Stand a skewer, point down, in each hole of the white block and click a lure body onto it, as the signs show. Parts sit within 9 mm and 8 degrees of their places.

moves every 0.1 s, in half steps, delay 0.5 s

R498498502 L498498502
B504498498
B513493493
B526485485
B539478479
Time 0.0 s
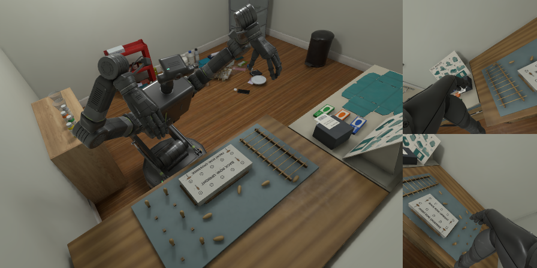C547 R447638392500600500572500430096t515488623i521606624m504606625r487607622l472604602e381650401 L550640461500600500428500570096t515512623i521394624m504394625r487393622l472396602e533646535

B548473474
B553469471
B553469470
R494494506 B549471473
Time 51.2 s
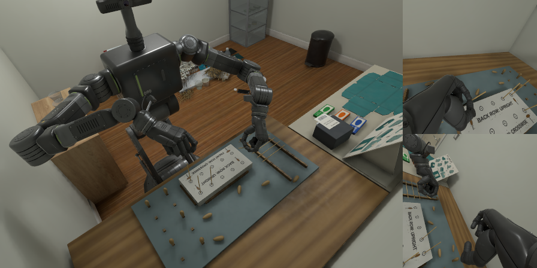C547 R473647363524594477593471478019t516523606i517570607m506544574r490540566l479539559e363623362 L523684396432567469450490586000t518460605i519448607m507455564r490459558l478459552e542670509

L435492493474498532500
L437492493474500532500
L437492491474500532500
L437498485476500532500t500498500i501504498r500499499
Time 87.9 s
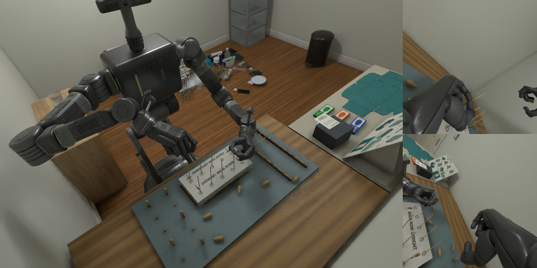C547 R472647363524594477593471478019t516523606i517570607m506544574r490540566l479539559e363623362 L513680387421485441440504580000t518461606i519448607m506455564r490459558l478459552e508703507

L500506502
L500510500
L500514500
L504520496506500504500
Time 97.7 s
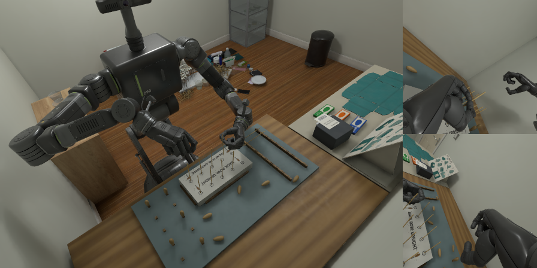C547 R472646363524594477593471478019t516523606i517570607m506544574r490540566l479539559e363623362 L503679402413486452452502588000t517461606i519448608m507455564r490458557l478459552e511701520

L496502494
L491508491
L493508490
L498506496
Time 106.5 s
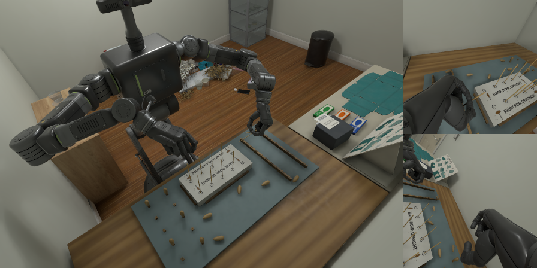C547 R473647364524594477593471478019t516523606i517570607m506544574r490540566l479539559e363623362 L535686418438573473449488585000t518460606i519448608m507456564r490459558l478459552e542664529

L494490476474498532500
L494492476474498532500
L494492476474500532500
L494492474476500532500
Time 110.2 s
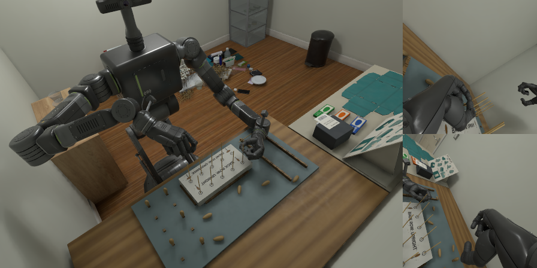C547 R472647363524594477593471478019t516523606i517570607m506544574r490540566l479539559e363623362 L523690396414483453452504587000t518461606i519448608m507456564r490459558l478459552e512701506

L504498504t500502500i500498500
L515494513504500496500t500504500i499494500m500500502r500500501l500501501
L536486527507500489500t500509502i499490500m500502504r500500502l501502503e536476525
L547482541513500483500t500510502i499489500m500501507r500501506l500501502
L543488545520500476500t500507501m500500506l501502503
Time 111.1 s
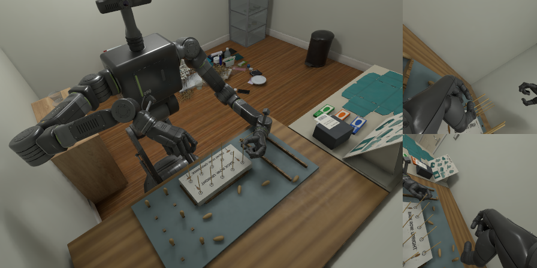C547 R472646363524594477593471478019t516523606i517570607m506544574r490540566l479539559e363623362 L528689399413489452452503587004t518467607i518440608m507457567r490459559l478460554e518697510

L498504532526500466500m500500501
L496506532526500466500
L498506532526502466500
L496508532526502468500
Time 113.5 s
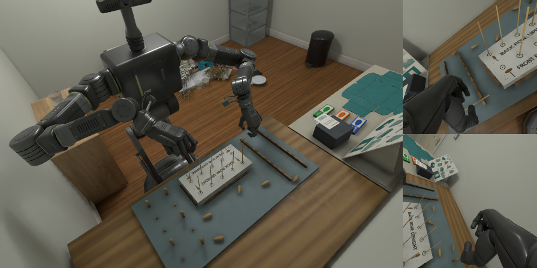C547 R472646364524594477593471478019t516523606i517570607m506544574r490540566l479539559e363623362 L533707438487598512442483579011t518472606i518434608m506457574r490460566l479461559e542666528

hold
hold
L500512500t500497500i500503500
L500526502500498500500t500495500i500505500
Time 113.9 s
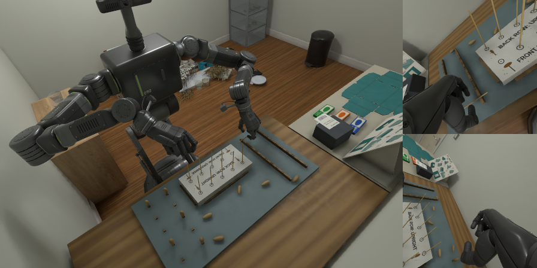C547 R472646364524594477593471478019t516523606i517570607m506544574r490540566l479539559e363623362 L533709438490598514441483579011t518472606i518434608m506457574r490460566l479461559e541667527

L498532502i500505500
L498524500t500497500i500504500
L498514500
Lt500498500
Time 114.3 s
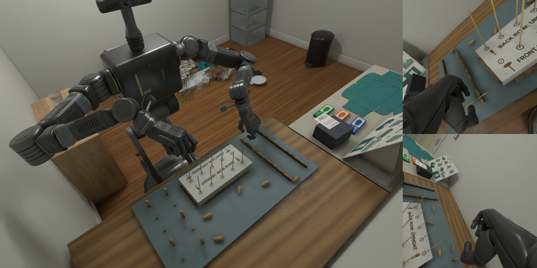C547 R472646363524594477593471478019t516523606i517570607m506544574r490540566l479539559e363623362 L533709438490598514442483579011t518472606i518434608m506457574r490460566l479461559e541667527

Lt500502499
Lt500499499i501504498m500500498r500500499l500499499
Lt500499500i500501500m500499500r500500501l500500501
Lt500499500i500502499m500499500r500500499l500499500
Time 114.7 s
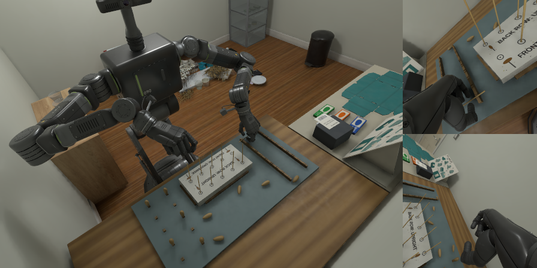C547 R472646364524594477593471478019t516523606i517570607m506544574r490540566l479539559e363623362 L533715438489598514441482579004t518467606i518440608m506457574r490460566l479461559e540669528

Lt500497501i500504501m500500501r500500501l500500501
Lt500496500m500500501
Li501505500
Lt500497500i501504500
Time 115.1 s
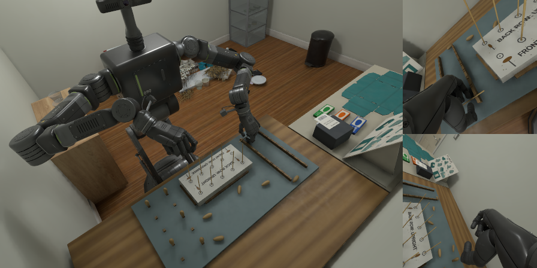C547 R472646363524594477593471478019t516523606i517570607m506544574r490540566l479539559e363623362 L533715438490598514441483579002t518466606i518442608m506456573r490460566l479461559e540669528

Lt500498500i500501499
Lt500497500
L498494502t500496500i500500499
L498488502t500500499i500501500
L500480500t500499498i500504498m500500499r500500499l500500499
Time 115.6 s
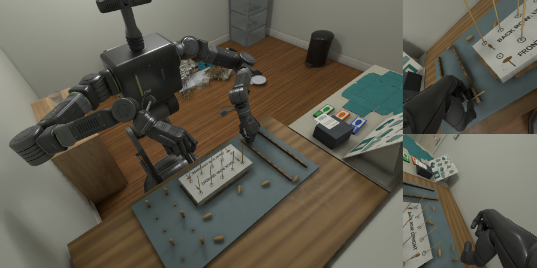C547 R472646363524594477593471478019t516523606i517570607m506544574r490540566l479539559e363623362 L533715438490598514441483579000t518462606i519446608m506456574r490460566l479461560e540669528

L500472498496500504500t501499498i501505498m500500497r500500497l501500497
L500460496491500513500t501497498
L498452494484500521500m500500497r500500497
L495448490478500528500m500500497r500500497l500500498
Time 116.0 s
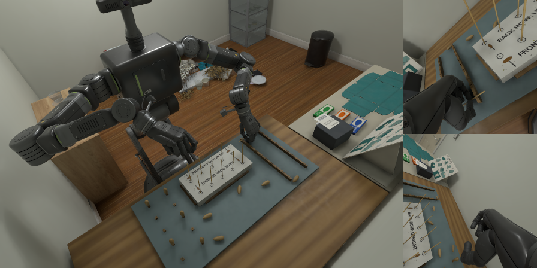C547 R472647363524594477593471478019t516523606i517570607m506544574r490540566l479539559e363623362 L533715438490598514441483579000t518459607i519446608m506456574r490460566l479461560e540668528

L493450486476500530500m500500497l500500498e506466532
L495450484474498532500m500500497r500500497l500500498e504470528
L495450482474498532500m500500497r500500497l500499498
L495450484474500532500
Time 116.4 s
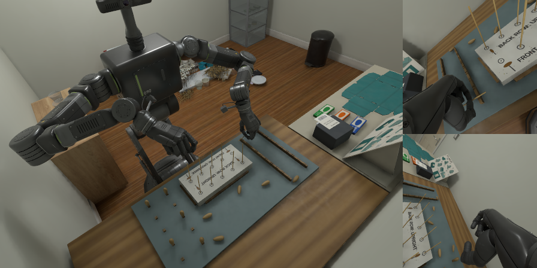C547 R472647363524594477593471478019t516523606i517570607m506544574r490540566l479539559e363623362 L533709437484598510442482579000t518461606i519448608m506456572r490460563l479461557e541665530

L493450482474500532500m500500497r500499498l500499498
L493454484474500532500
L493460484474498532500
L495464484474498532500m500499500r499498499l500499499
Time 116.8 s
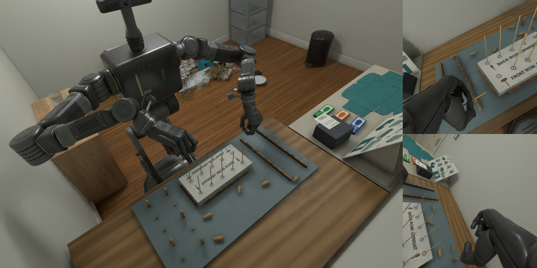C547 R472647364524594477593471478019t516523606i517570607m506544574r490540566l479539559e363623362 L531699434464593494445484582000t518461606i520448608m506456568r490460560l479461555e542660536

L493470482474500534500
L493476482474500534500
L491482483474500532500
L491486483474500532500
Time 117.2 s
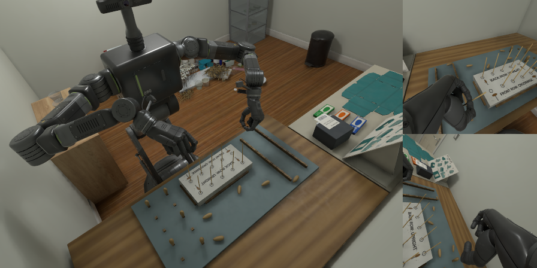C547 R472646364524594477593471478019t516523606i517570607m506544574r490540566l479539559e363623362 L529689430444580478448487585000t518461606i520448608m506456565r490459558l479459553e541658540

L491488483474500532500
L491490483474498532500
L491492483476498532500
L489492481476500532500
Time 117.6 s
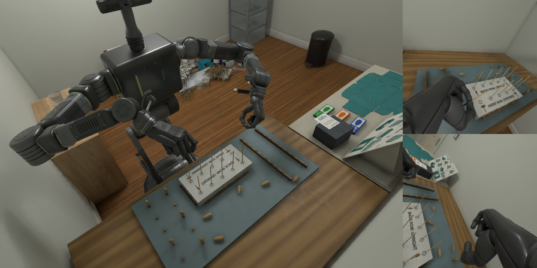C547 R473646364524594477593471478019t516523606i517570607m506544574r490540566l479539559e363623362 L527683426428560465450490586000t518461606i520448608m506455565r490458557l478459552e539662541

L489492481474500532500
L487494481474500532500
L480498477476500530500
L468504470476500530500
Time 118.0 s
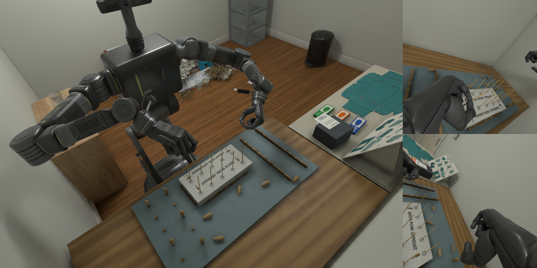C547 R473646364524594477593471478019t516523606i517570607m506544574r490540566l479539559e363623362 L525680422418536456451495587000t518461606i520448608m506455565r490458557l478459552e534672539

L461508467480498526500
L457512467484498521500
L466508474489500515500
L477506486493500509500
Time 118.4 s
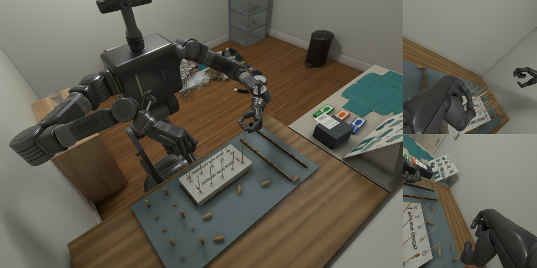C547 R472646364524594477593471478019t516523606i517570607m506544574r490540566l479539559e363623362 L523678418413509452452499588000t518461606i520448608m506455565r490458557l478459552e525686534

L490502495496500504500
L496504498
L500504500
hold
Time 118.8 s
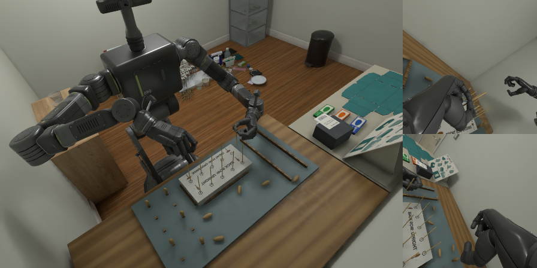C547 R472646363524594477593471478019t516523606i517570607m506544574r490540566l479539559e363623362 L515679411413488452451503587000t518461606i520448608m506455565r490458557l478459552e515697526

hold
hold
L494504502
L490510503
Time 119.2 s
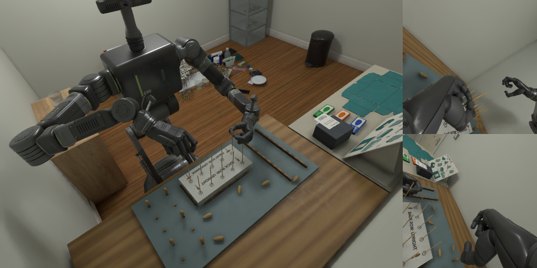C547 R472646363524594477593471478019t516523606i517570607m506544574r490540566l479539559e363623362 L513680410414484452451503587000t518461606i520448608m506455565r490458557l478459552e513699525

L492510503
L496506502
L500504500
L500504500
L500508500
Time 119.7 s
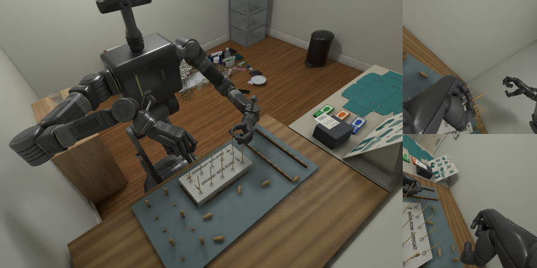C547 R472646363524594477593471478019t516523606i517570607m506544574r490540566l479539559e363623362 L513681410413484453451503587000t518461606i520448608m506455565r490458557l478459552e512699525

L500514502
L500520500502500502500
L502524498504500502500
L502526498506500498500
